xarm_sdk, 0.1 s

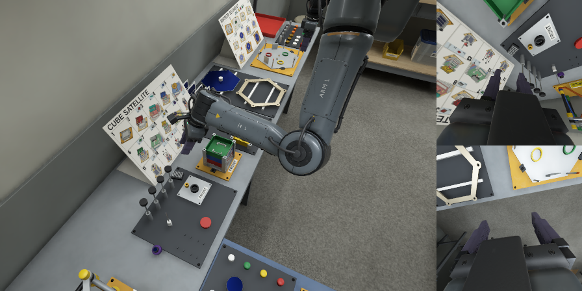R 170 -440 215, 0 0 -100, 0 -100 0, 94. L 403 380 170, 32 24 -92, -60 80 0, 37. Base. Camera 48 858 862, 28 -59 -76, -90 -43 0
right.set_servo_cartesian([170.0, -440.2, 215.2, -179.9, 0.0, 0.1])
right.set_gripper_position(850)
left.set_servo_cartesian([403.5, 380.0, 169.6, -179.8, 23.5, -143.0])
left.set_gripper_position(335)
base.move(0.0, 0.0, 0.0)

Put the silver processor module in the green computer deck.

right.set_servo_cartesian([170.3, -440.3, 215.2, -179.9, -0.1, 0.1])
left.set_servo_cartesian([426.6, 405.8, 161.9, -179.8, 26.3, -161.3])
base.move(0.0, -0.1, 0.0)
